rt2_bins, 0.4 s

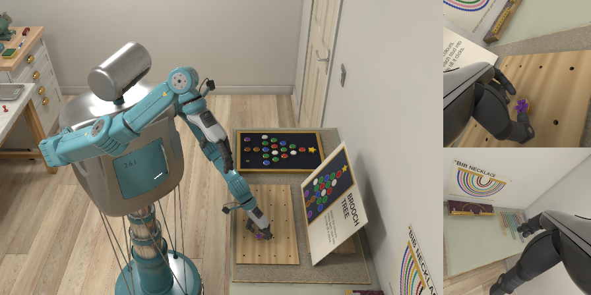R 505 56 621, 0 0 -100, 100 0 0, 96, tips 15 -12 123, 21 106 124, 4 106 125. L 451 282 33, 0 0 -100, -96 -27 0, 23, tips 16 -20 107, 17 -73 108, 7 -44 74. Base. Camera 1201 -436 1386, -61 45 -65, 61 79 -3

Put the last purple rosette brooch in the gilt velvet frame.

0 128 128 128 128 128 128 0 128 128 128 128 128 128 128 128 128 128 128 124 128 129 128 200 128 126 128 128 132 128 128 128 128 128 128 128
